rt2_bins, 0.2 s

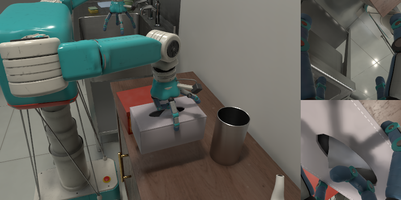R 386 -455 184, 11 0 -99, -99 -5 -11, 66, tips 0 -97 106, 61 0 125, 0 -17 79, -64 0 124. L 352 192 247, 0 0 -100, 0 -100 0, 126, tips 0 73 123, 73 0 123, 0 -73 123, -73 0 123. Camera 192 -976 613, 22 80 -56, 96 -26 0

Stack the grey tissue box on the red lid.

0 126 160 140 129 127 129 121 128 128 128 128 128 128 128 128 128 128 128 128 128 128 128 128 128 128 0 128 128 128 128 128 128 128 128 128 128 128 128
